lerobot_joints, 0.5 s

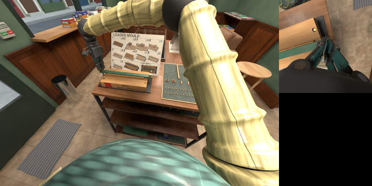R joints 124 -14 64 71 135 74 106, 676 365 121, 0 0 -100, 59 81 0, 4. Torso joints 506. Camera 129 10 493, 66 9 -74, 13 -99 0
{"j1.pos": 124.1, "j2.pos": -13.8, "j3.pos": 64.1, "j4.pos": 70.6, "j5.pos": 134.6, "j6.pos": 74.4, "j7.pos": 106.2, "grip.pos": 4, "t1.pos": 505.9}

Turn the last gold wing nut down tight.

{"j1.pos": 124.0, "j2.pos": -13.9, "j3.pos": 64.4, "j4.pos": 70.5, "j5.pos": 134.1, "j6.pos": 74.8, "j7.pos": 136.0, "grip.pos": 0, "t1.pos": 504.8}
